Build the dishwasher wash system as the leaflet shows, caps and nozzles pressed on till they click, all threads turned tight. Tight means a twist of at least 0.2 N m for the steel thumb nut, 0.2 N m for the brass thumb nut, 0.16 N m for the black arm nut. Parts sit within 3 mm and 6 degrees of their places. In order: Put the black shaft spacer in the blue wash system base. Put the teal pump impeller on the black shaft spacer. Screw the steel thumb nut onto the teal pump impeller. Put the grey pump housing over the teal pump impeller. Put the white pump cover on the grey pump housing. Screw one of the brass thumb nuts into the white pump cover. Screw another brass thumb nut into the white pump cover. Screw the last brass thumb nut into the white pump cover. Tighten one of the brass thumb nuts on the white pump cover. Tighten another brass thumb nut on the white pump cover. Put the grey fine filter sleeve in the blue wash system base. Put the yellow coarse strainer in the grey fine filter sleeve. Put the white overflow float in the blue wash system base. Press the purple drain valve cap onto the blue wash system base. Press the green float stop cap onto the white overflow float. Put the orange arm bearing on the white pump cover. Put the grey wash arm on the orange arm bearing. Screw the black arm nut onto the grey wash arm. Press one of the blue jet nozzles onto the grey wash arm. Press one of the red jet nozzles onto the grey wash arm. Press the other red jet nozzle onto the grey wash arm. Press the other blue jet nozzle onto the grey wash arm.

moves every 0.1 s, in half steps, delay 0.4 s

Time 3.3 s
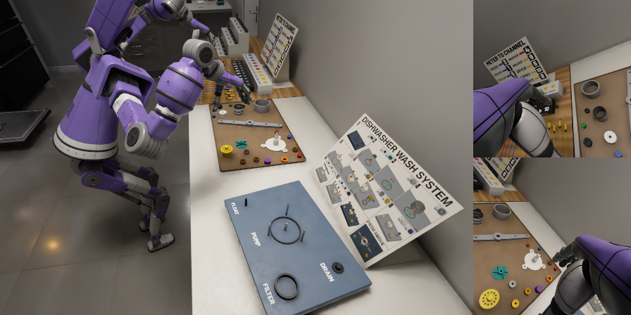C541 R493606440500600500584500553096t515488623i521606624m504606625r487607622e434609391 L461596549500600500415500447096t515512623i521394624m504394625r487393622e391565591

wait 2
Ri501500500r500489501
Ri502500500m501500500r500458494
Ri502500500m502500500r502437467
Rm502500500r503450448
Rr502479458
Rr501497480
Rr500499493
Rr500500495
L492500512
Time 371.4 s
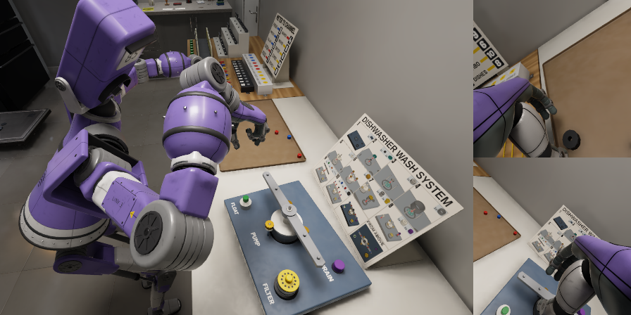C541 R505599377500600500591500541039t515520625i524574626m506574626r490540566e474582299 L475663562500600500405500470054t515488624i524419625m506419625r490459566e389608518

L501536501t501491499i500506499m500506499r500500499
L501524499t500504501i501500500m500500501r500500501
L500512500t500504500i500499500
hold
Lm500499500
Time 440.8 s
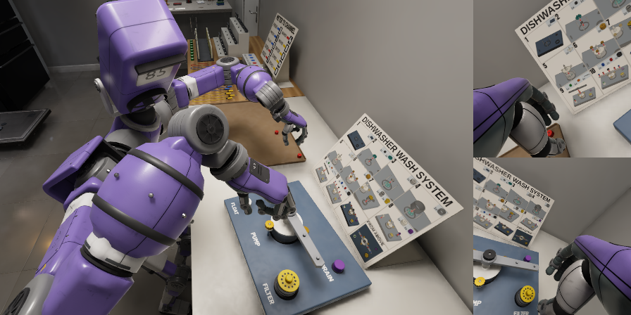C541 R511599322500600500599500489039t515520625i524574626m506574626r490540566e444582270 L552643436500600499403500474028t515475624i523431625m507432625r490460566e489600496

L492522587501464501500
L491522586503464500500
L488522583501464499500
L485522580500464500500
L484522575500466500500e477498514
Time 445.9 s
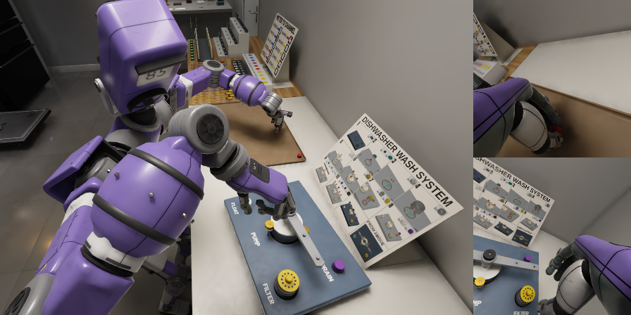C541 R511599322500600500599500489039t515520625i524574626m506574626r490540566e445582270 L549672494500600500457500410011t515466624i524442625m507440625r490460559e473607508

L526464402500536500500e541488472
L523462400500534500500e545482468
L517462397499534501500
L511464397499534501500
L508462395499534499500
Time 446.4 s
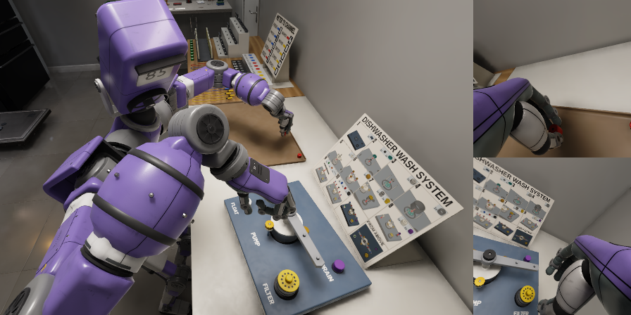C541 R511599322500600500599500489039t515520625i524574626m506574626r490540566e445582270 L554662474500600500434500425010t516466624i524442625m507440625r490458556e480607504

L504462394499532499500
L498464397500530500500e539482457
L493464397500530500500e536480457
L487462397500532500500e535480451
L479464401499530501500e533482451
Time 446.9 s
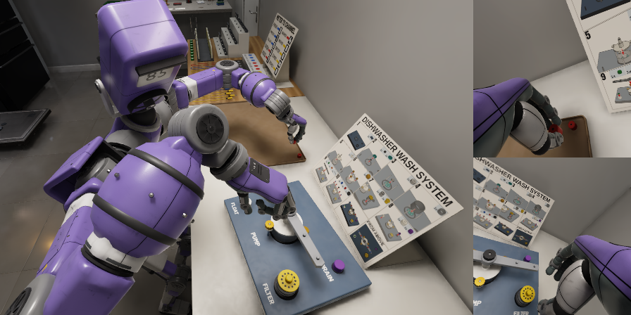C541 R511599323500600500599500489039t515520625i524574626m506574626r490540566e445583271 L558652446500600500414500449010t516466624i524442625m507440625r490458556e491603494

L475462402499530501500e530480452
L467464401500530500500e528482450
L462462402499532499500e524480452
L455464409500532500500
L448462411499532501500
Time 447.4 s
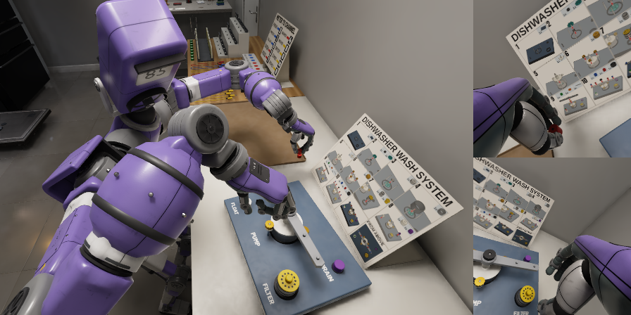C541 R511599322500600500599500489039t515520625i524574626m506574626r490540566e445582270 L555642418500600500403500476010t516466624i524442625m507440625r490458556e501598482

L443466414499532501500
L436472419500534500500e513480458
L438488434500530500500e509484465
L449504455499524501500
L467512474499516501500
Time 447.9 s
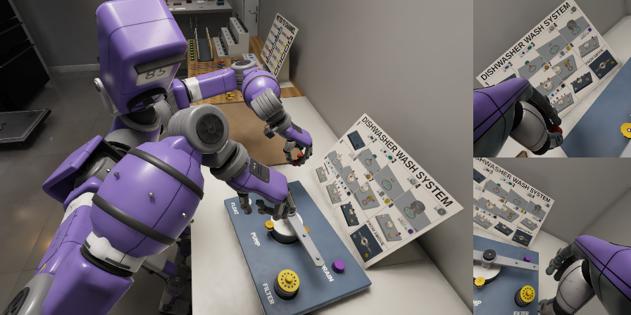C541 R511599322500600500599500489039t515520625i524574626m506574626r490540566e445582270 L543631390500600500400500509010t516466624i524442625m507440625r490458556e509592465

L485508490
L497502497
hold
hold
L502522491513500504500
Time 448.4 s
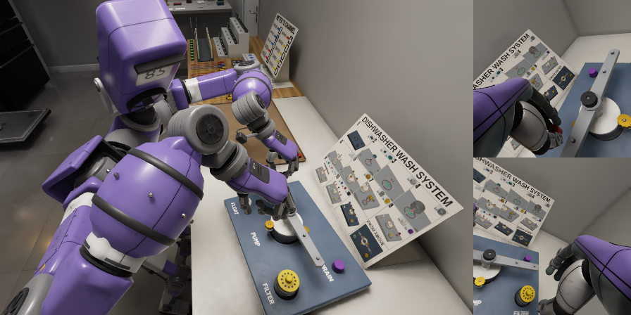C541 R511599322500600500599500489039t515520625i524574626m506574626r490540566e445582270 L530630377500600500405500530010t516466624i524442625m507440625r490458556e510591460

L505544483523500507500
L503546484523500507500
L503536494517500505500
L500522500509500502500
L500514500
L500508503
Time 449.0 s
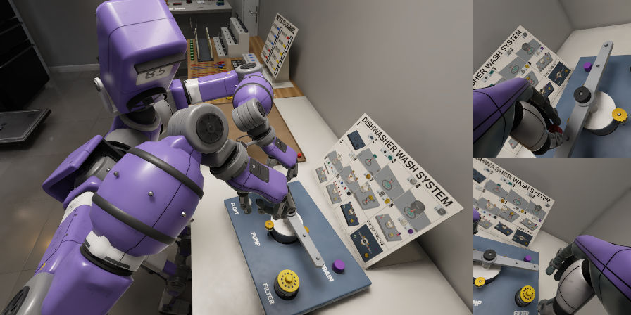C541 R511599322500600500599500489039t515520625i524574626m506574626r490540566e445582270 L530636374497599511405494530010t516466624i524442625m507440625r490458556e512592452

Lt500491498m499506498r500499500
L499502504
hold
L497502503
L499502501
